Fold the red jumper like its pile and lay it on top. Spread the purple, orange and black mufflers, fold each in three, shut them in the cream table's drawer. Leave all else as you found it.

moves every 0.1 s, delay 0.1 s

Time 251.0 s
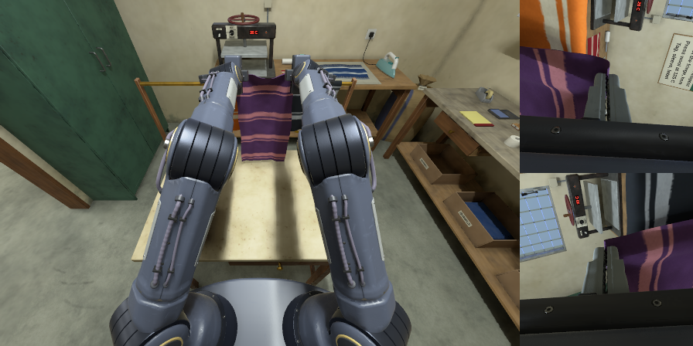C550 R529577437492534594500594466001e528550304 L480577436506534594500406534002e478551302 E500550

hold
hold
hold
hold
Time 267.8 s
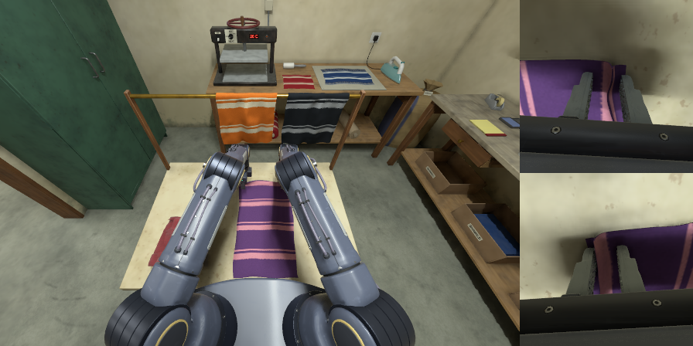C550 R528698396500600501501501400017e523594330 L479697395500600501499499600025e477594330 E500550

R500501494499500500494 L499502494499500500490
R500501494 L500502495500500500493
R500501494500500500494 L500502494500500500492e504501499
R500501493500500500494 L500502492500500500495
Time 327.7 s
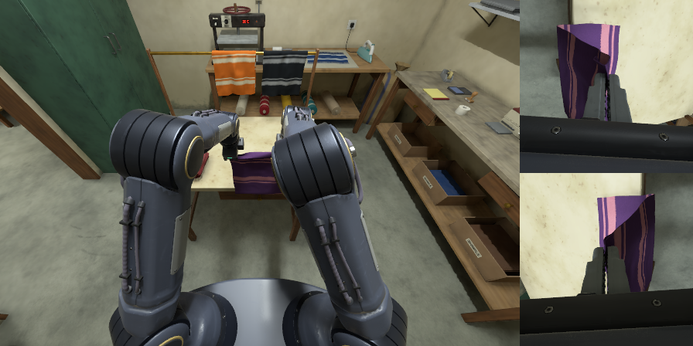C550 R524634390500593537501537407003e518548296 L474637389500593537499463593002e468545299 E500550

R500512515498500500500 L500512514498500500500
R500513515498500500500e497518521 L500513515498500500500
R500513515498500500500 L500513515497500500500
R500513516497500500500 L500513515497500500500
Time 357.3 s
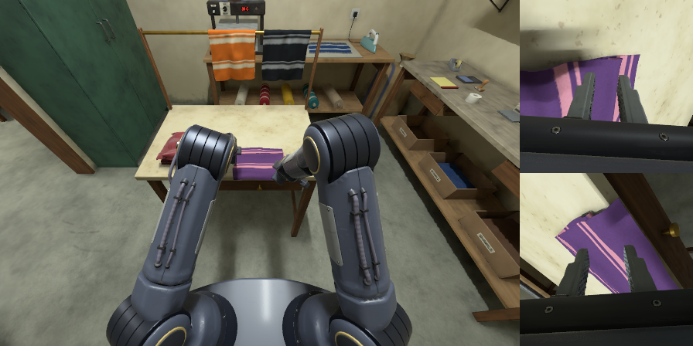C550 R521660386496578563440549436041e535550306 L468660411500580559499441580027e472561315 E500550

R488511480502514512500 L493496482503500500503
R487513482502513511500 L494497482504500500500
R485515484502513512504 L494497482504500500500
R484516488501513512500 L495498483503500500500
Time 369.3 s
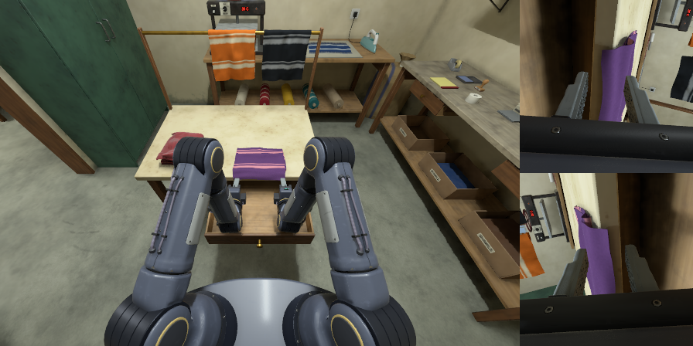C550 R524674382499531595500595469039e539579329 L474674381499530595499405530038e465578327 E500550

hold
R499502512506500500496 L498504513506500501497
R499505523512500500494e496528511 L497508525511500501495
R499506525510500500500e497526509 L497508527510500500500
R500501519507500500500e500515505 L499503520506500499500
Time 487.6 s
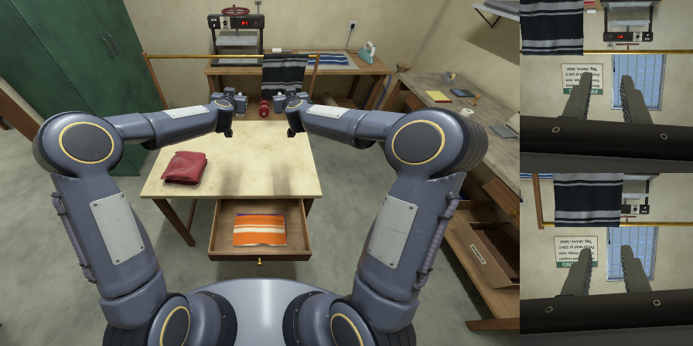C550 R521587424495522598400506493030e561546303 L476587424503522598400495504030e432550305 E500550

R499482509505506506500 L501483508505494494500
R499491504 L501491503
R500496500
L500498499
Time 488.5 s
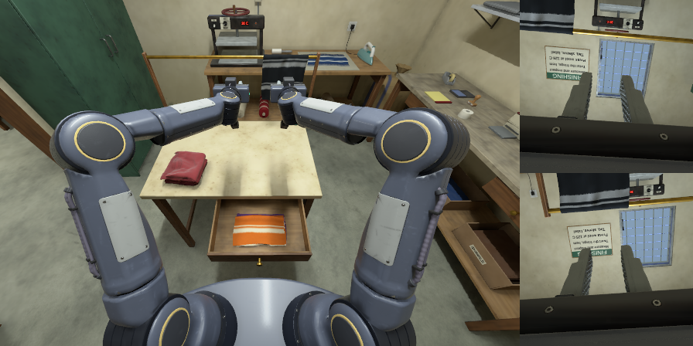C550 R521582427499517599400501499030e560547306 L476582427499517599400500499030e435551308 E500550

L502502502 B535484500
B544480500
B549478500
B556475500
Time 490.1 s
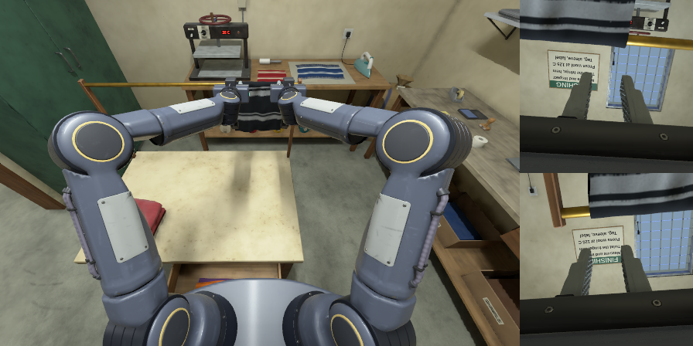C550 R521582426499517598400500499030e559546303 L476582426499518598400500499030e434550305 E500550

hold
hold
hold
hold
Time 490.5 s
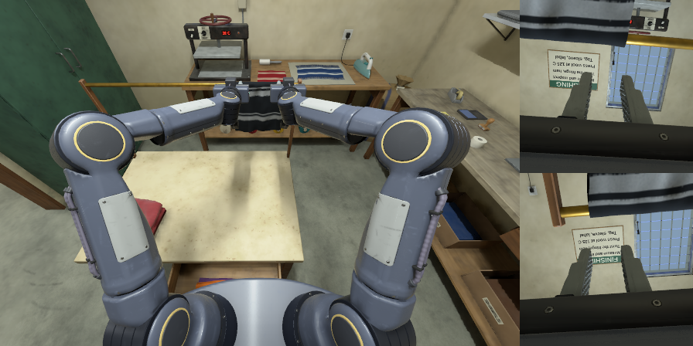C550 R521582427499517598400500499030e559547305 L476582427499518598400500499030e434551306 E500550

hold
R500499502 L500499502
R497501519 L502501519
R494504539 L504503538
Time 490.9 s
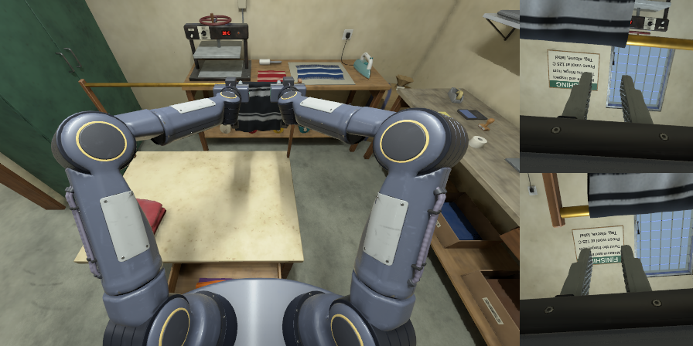C550 R521582431499517599400500499030e558549308 L476582431499517598400500499030e435553309 E500550

R495507548 L503506546
R498506545 L501506545
R500504537 L501504538
R500505529 L501504528
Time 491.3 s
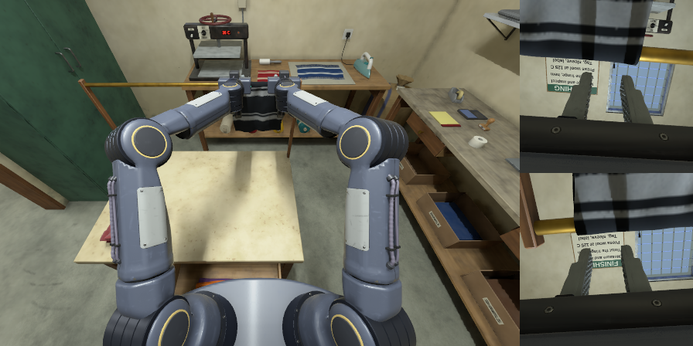C550 R519585449499518598400501499030e549561319 L477585449499518598400500499030e444565320 E500550

R500506517 L500506516
R500508506 L499508507
R500506500 L499506500
R500506498 L500506498
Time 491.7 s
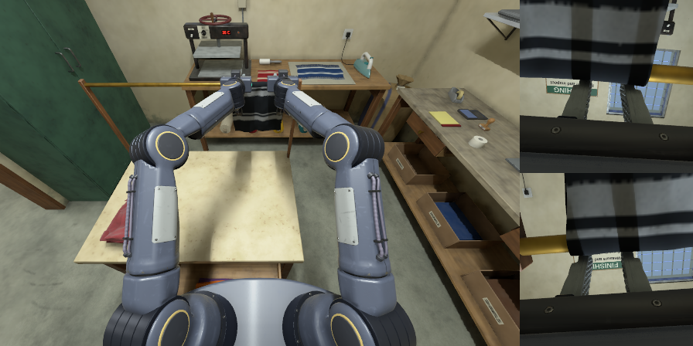C550 R519588455499517598400500499030e547567324 L477588454499518598400500499030e447570324 E500550

R500504498
R500501498500500501500
R500500496500500501497 L500501496
R501500493500500500509 L500501493
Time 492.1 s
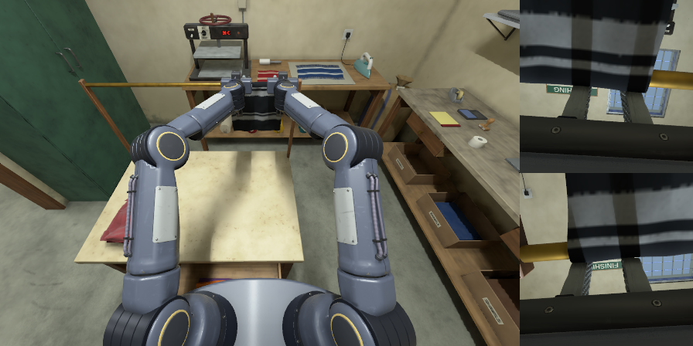C550 R519589454499517599400500499030e547567324 L477589454499517599400500499030e447570324 E500550

R500499491500500500490 L499500491
R500499491 L499500491
R500499491500500500505 L500500492
R500499491 L500500492
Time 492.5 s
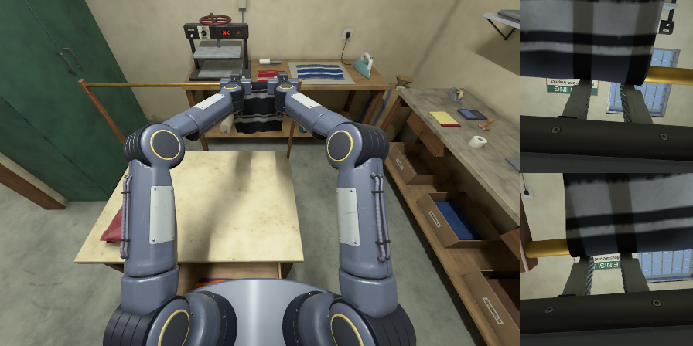C550 R519589452499517599400500499029e548565322 L477589451499517599400500499030e446568323 E500550

R500499492 L500500491
R500498492500500500509 L500499491
R500495494 L500496494
R501491494 L501492494
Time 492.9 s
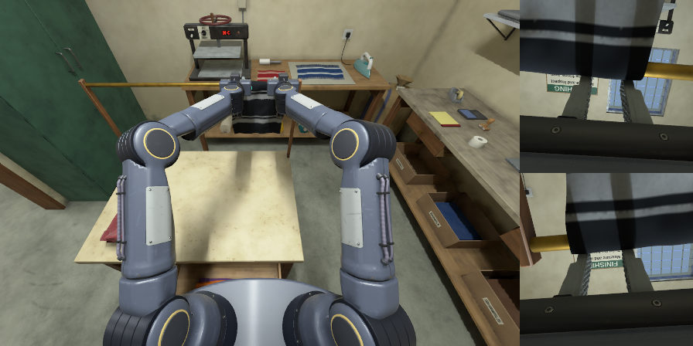C550 R519588449499517599400500499033e549562320 L477588449499517598400500499030e444565321 E500550

R501490487 L501490487
R500491480 L500491479
R500494484 L499494484
L499498494
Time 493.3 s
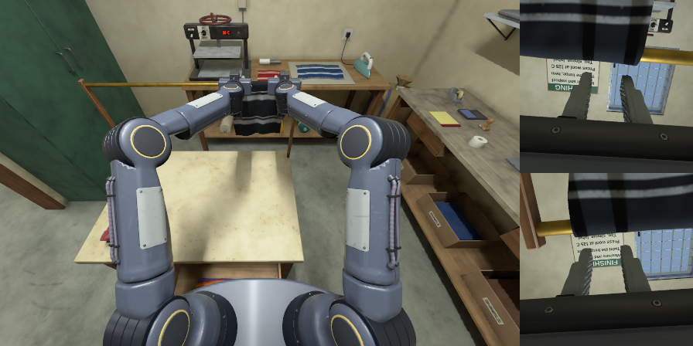C550 R519585444499517599400500499029e551557316 L477585443499517599400500499030e442560317 E500550

hold
hold
hold
hold
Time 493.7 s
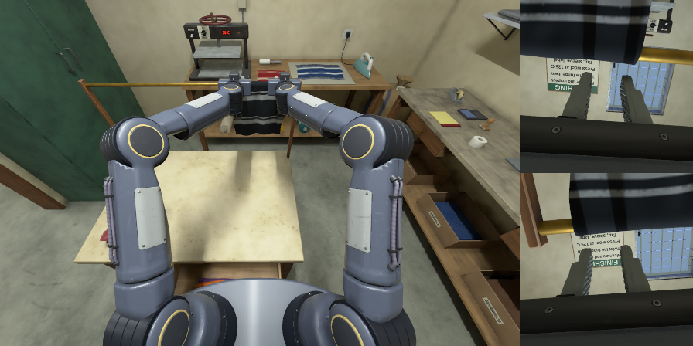C550 R519585444499517599400500499029e551557316 L477585443499518598400500499030e442560317 E500550

hold
hold
hold
R500499498
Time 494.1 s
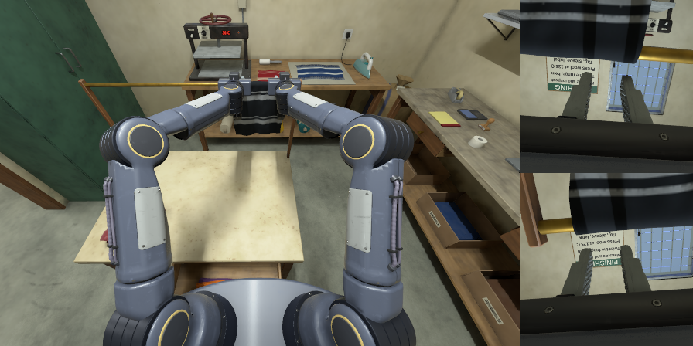C550 R519585444499517599400500499029e551557316 L477585443499518598400500499030e442560317 E500550

R500499497 L500499497
R500501493501500497500 L499501493502500503500
R500504488502501492503 L498504487503499508500e495498498
R500507482504502488500 L498508482504498512500
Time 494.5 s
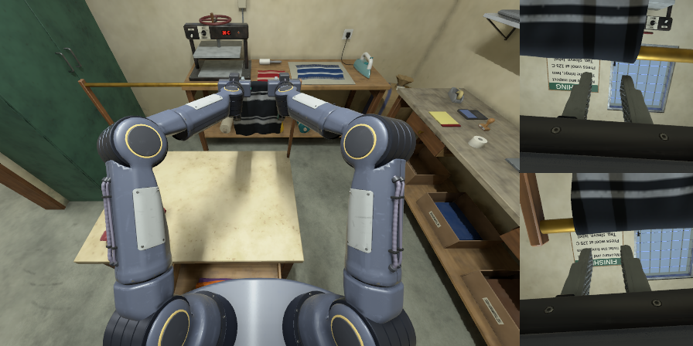C550 R519586441500516599400505499029e552555315 L477586441497515599400495498030e441559316 E500550

R501510478505502485500 L497509478505498515503
R501513478506502484500 L498511479506499516500
R501513482506501484500 L498513482506499516504
R500514488505501484500 L498515488505498516500
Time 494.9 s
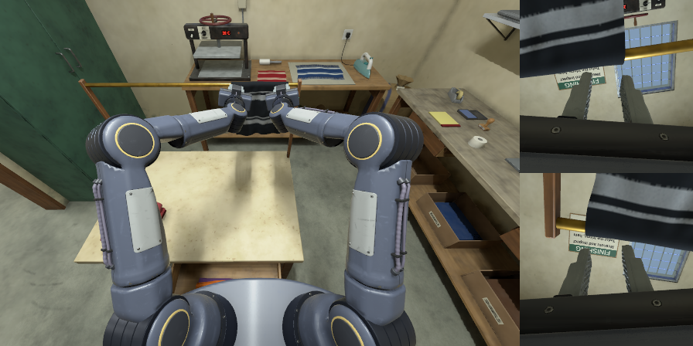C550 R520591433505507600404528503032e551553313 L476591433493506600404472495030e440557314 E500550

R501516493505502484503 L498516492505498517505
R500518495506502484500 L499518495506498517500
R500520497506502483500 L498520497506498516500
R500522498506502484500 L499522498505499516500
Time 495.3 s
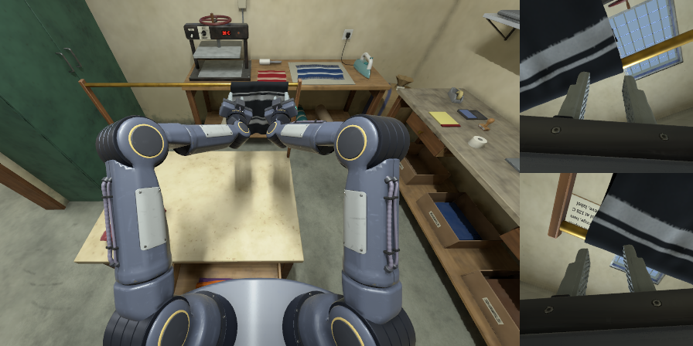C550 R520599431508497600414550508035e547557316 L475599431489496599414450489035e443560317 E500550

R501524497505502484500 L499524498505499516500
R501526497505501483500e490521515 L499526497506498516503
R501527498506501483503e490524516 L500527497506498516500
R501528498506502484500 L500527498506498516500
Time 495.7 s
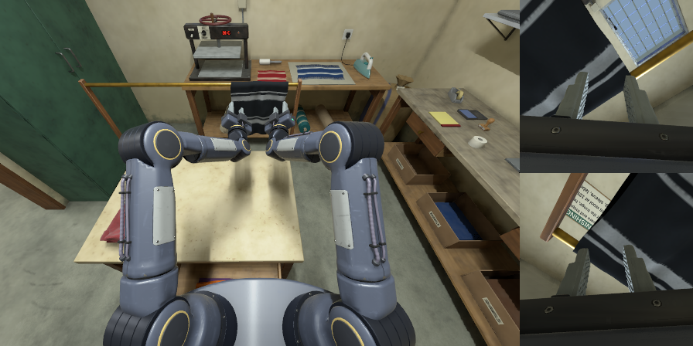C550 R520610431508486599429569515035e542564321 L474610430489486599429432483038e447567322 E500550

R500529498506502484504 L500528498506498517500
R500528498506502484500 L499529498505499516500
R501530498506502484500 L500530498505499516500e509529514
R500529498506502484500 L499530498506498516503
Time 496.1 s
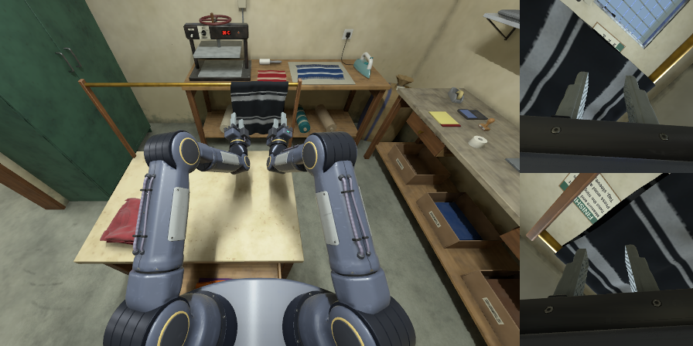C550 R520623430506476597448582523039e536576327 L474623430492477597448418476038e452578328 E500550

R500529499505501484500 L499529499506498516500
R500531500505501483500 L501531500506499517500
R501531501506502484503 L501531501506499517504
R500532502506502484500 L500532502506498516500
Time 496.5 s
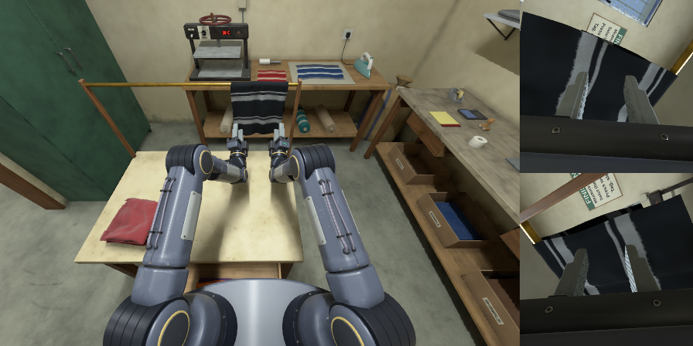C550 R520636431501467594469590532039e531591332 L474637430497467594470410468042e457592333 E500550

R500532503506502484504 L500532503505498516500
R500533505505502484500 L500533504505498516500
R501532505505502485500 L500532505505498515500
R500527503504501487500 L500527504504499512500
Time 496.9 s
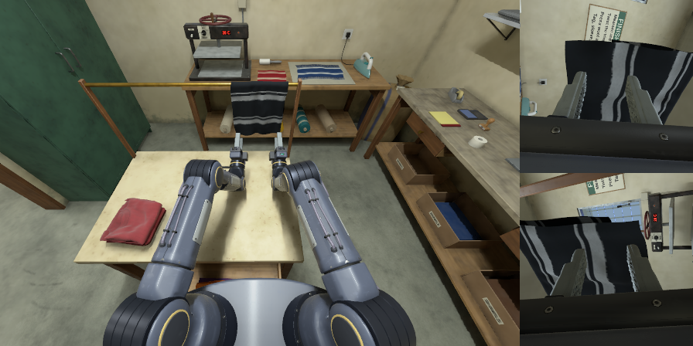C550 R520651433495460591492591540043e529610334 L474651432503460592493409460042e461610335 E500550

R500518501503500491500 L500517502503500509500
R500508500 L500508500
hold
hold
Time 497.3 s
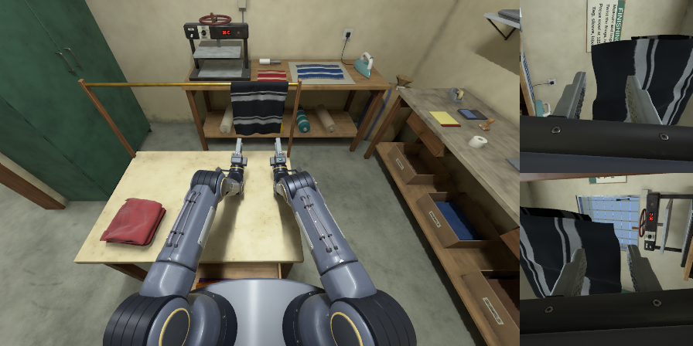C550 R520656434492458590499591542043e529618334 L474656433506458591500409458042e462617335 E500550

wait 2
R499497502 L499498502
R499496506 L499498506
R499495511 L498498511
R500495514 L498498513
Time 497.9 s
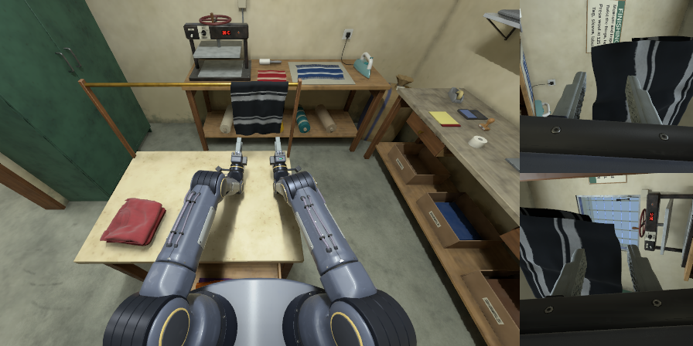C550 R520655436492458590499591542043e530619334 L474656435506458591500409458042e462619335 E500550

R500494515 L499497514
R500494514500501499497 L499497514
R500494514 L499496515
R500495514500500500500 L500496514500500500497
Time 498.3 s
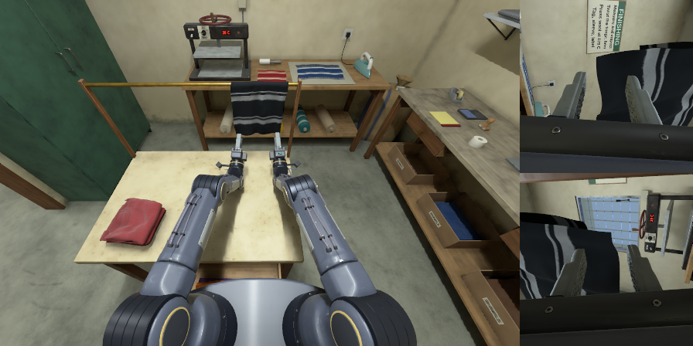C550 R519653443492458590500591542043e531624334 L473655442506458591500409458042e461624334 E500550

R500496511 L501496510
R500497507500500500493 L500497506
R500496503 L499497502500500500492
R500497499500500500494 L500496499500500500487
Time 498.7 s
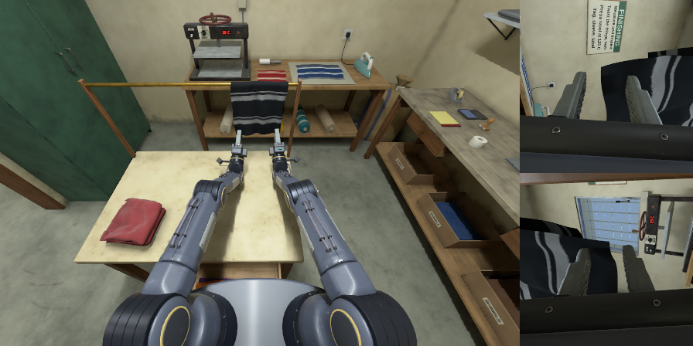C550 R519652448492458590500591543033e533628333 L473654447506458590500409458035e461628334 E500550

R500495497 L500495498
R500495497500500500494 L500495497500500500493
R500495497 L500496497
R500495498500500500494 L500495497500500500494
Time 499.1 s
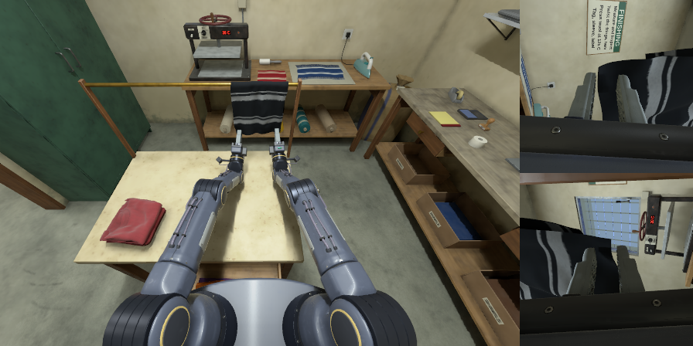C550 R519651447492458590500591542021e532625334 L473653446506458591500409458021e461625334 E500550

R500495498 L500495497
R500496497500500500484 L500495497501500500484
R500494496 L501493497
R501492496 L500492497
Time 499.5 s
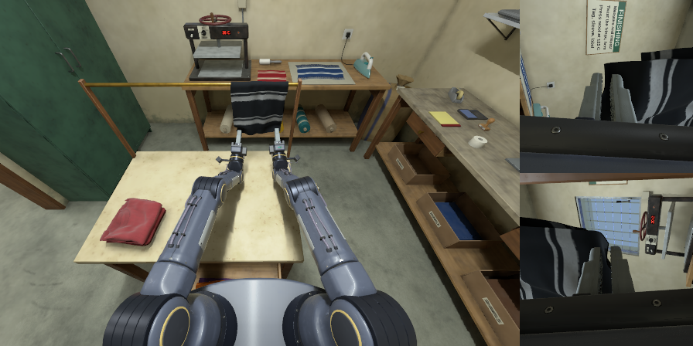C550 R519649447492458590500591542002e532622334 L473651446506457590500410457002e461623334 E500550

R501492497 L500493497
hold
hold
hold
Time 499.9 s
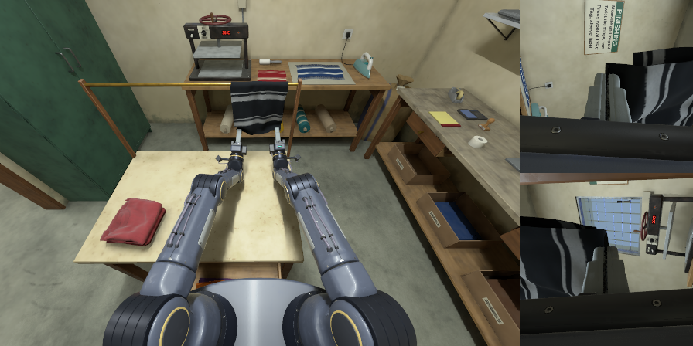C550 R519647446492458590500591542002e532620334 L473649445506457590500410457002e461621335 E500550

hold
hold
hold
hold
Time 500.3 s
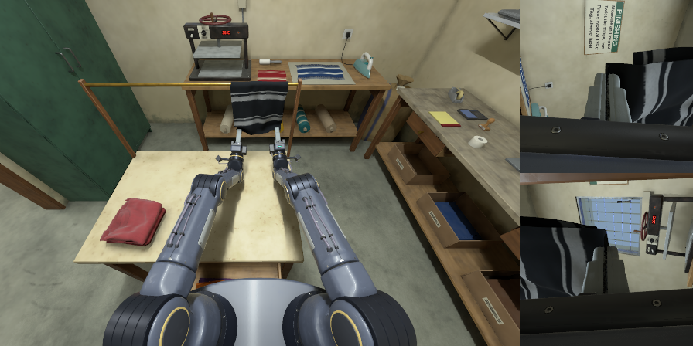C550 R519647446492458590500591542002e532620334 L473649445506457590500410457002e461621335 E500550

hold
hold
R500498497 L500498497
R501495491499500500500 L500494491498500500500
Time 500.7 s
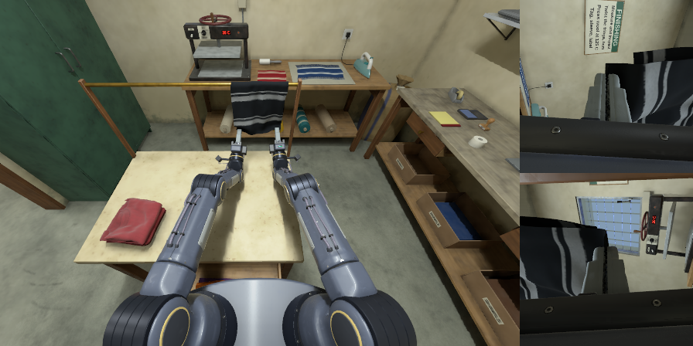C550 R519647446492458590500591542002e531620334 L473649445506457590500410457002e461621335 E500550

R502489483497500500500 L500487484497500500500
R503481474495500500500 L500478476496499500500
R503477470494500500500 L500474472495499500500
R502473471494500500500 L500470473494500500500
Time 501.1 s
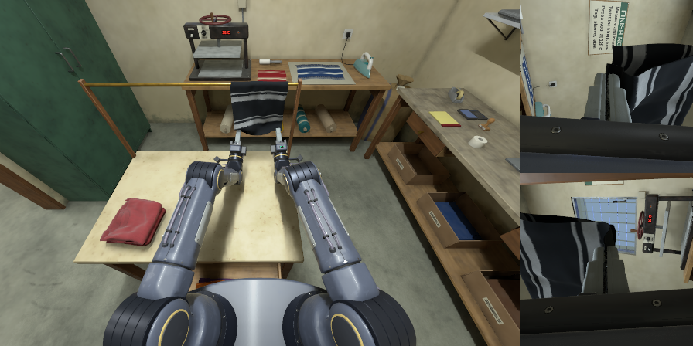C550 R521641437492464593500593536002e529601333 L473642436505463593500407463002e461601334 E500550

R501470474494500500500 L500468475494500500500
R500466478494500501500 L500466477494500500500
R500464480494500500500 L501464479494500500500e492451483
R500462481494500500500 L500462481493500500500
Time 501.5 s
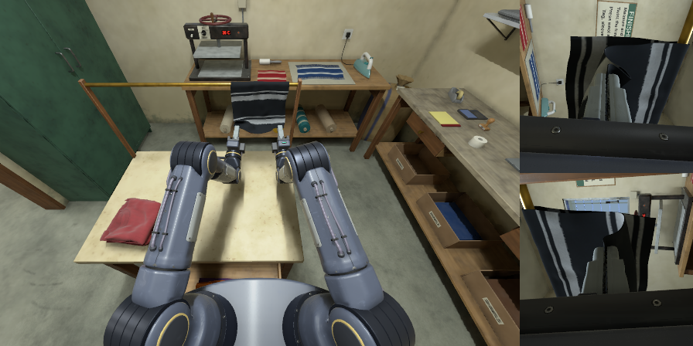C550 R521628427492473596500596528002e528579326 L473628427505472596500404472002e459579328 E500550

R500462483494500500500 L500462483493500500500
R501462486494500500500 L500462485494500500500
R501461488494500500500 L500461487495500500500
R501461488495500500500 L500461488496500500500
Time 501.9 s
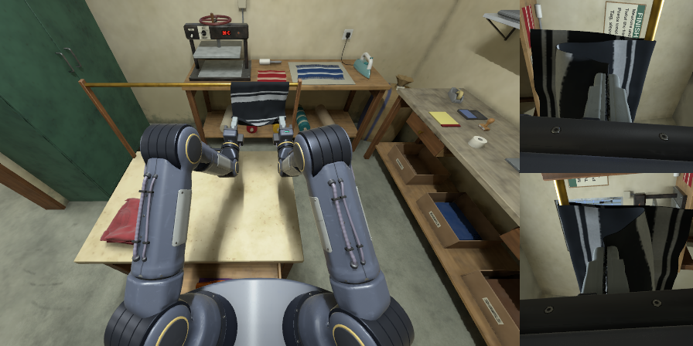C550 R521612421492481598500598519002e531561316 L474612421506481598500402481002e456561318 E500550

R500460489496500500500 L500460489496500500500
R500460490496500500500 L500459490495500500500
R500460490495500500500 L500459490495500500500
R500459490495500500500 L500459491496500500500
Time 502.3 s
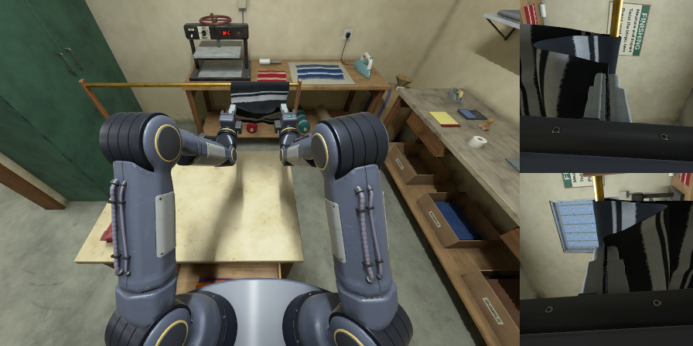C550 R521595417492488599500599512002e536547304 L474595417506487599500401487002e452548305 E500550

R501460491496500500500 L500461491496500500500
R500461492497500500500 L500460492496500500500
R500460492498500500500 L500459491497500500500
R500459492498500500500 L500459491498500500500
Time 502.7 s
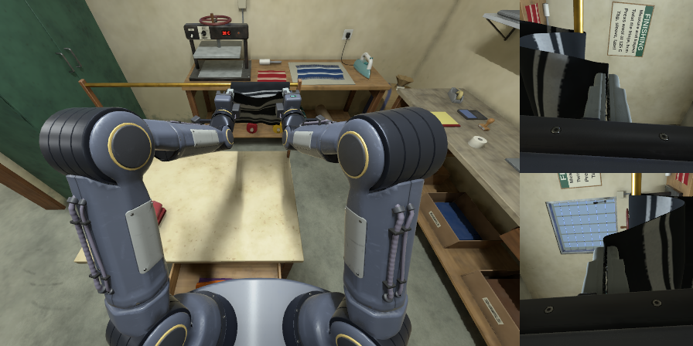C550 R521578414492493599500600508002e541539292 L474579413506493600500400493002e449539293 E500550

R500459492497500500500 L500460492498500500500
R501458492e510489478 L500458493498500500500
R500459492498500500500 L500458492498500500500
R500459492498500500500 L501459492497500500500
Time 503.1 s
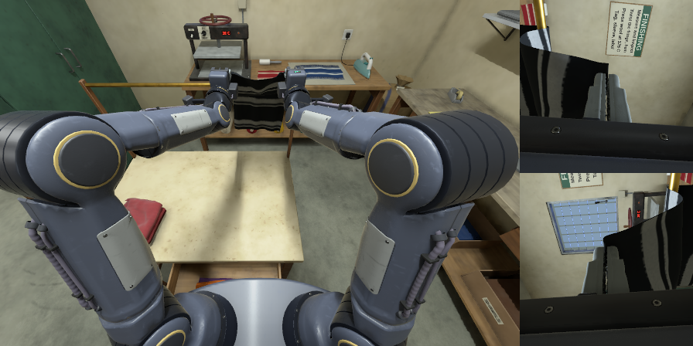C550 R521561411492496600500600504002e545534282 L474562411506496600500400496002e447534283 E500550

R500460492497500500500 L500460492497500500500e500494481
R501460492 L500460492498500500500e503494482
R500460491498500500500 L499460491498499500500e510494482
R500463491 L500462491e517495483
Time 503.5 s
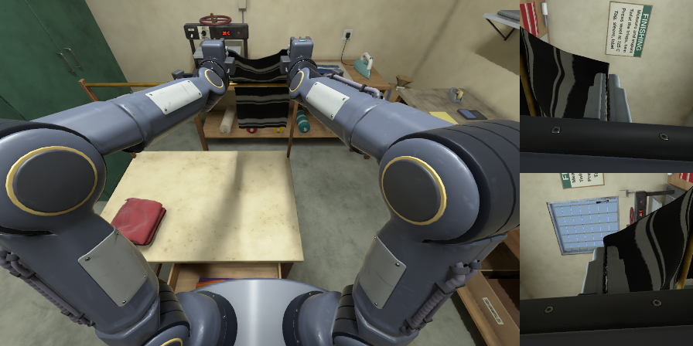C550 R521545409492500600500600500002e542531274 L473545408506500600500400500002e449531275 E500550

R500466490 L501466491e527497483
R500469491 L500472493e541499484
R500472492 L500473493500500500500e555503486
R501476493 L500473492e559509490
